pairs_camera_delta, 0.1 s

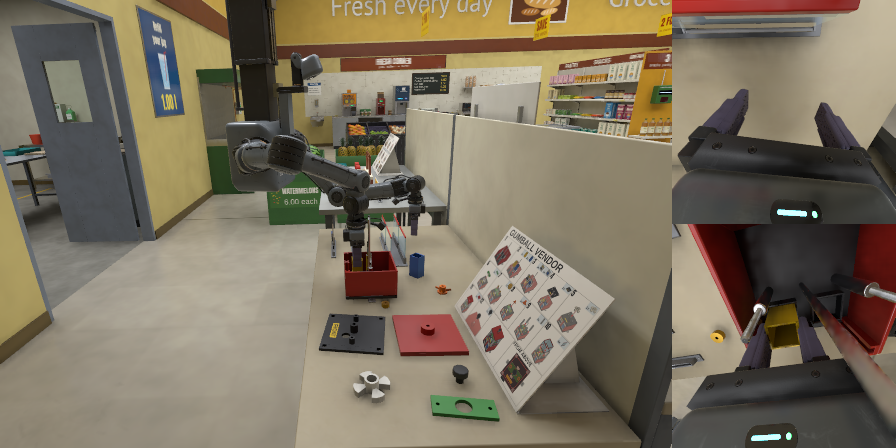R 74 129 1325, 4 95 31, 1 31 -95, 39. L 356 22 1713, 3 95 32, 19 -32 93, 94. Base. Camera 631, -3 -95 -32

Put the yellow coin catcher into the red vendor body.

R: position x=+0 y=+1 z=+0 grip=+13 | L: position x=+0 y=+0 z=+0 | base forward=+0 left=+0 turn_left=+0.0
